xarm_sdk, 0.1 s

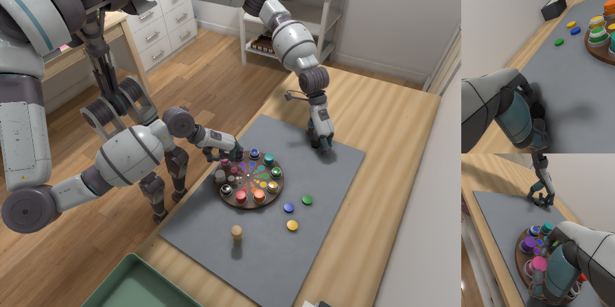R 499 -9 61, 0 0 -100, 82 57 0, 15, tips 24 33 133, 26 82 135, 9 55 79. L 737 267 8, 0 -1 -100, -82 57 0, 24, tips 24 -27 133, 25 -89 135, 9 -54 93. Base. Camera 930 -486 846, -42 50 -76, 82 56 -8
right.set_servo_cartesian([499.1, -8.9, 61.5, 179.8, 0.1, 125.0])
right.set_gripper_position(111)
right.move_thumb(24.2, 32.8, 133.4)
right.move_index(26.1, 82.3, 134.7)
right.move_middle(8.6, 55.1, 79.3)
left.set_servo_cartesian([736.6, 266.5, 8.2, -179.9, -0.5, -124.7])
left.set_gripper_position(174)
left.move_thumb(24.0, -26.9, 133.0)
left.move_index(24.9, -89.3, 134.6)
left.move_middle(8.8, -54.0, 92.7)
base.move(0.0, 0.0, 0.0)

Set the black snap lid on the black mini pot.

right.set_servo_cartesian([499.1, -8.9, 53.5, 179.8, 0.1, 124.9])
right.set_gripper_position(0)
right.move_thumb(24.2, 35.1, 131.6)
right.move_index(26.7, 78.5, 133.6)
right.move_middle(8.5, 54.6, 80.0)
left.set_servo_cartesian([736.8, 266.7, 5.4, -180.0, -0.5, -124.7])
left.set_gripper_position(137)
left.move_thumb(24.0, -30.9, 133.0)
left.move_index(24.9, -85.3, 134.6)
left.move_middle(8.8, -54.6, 92.3)
base.move(0.0, 0.1, 0.0)
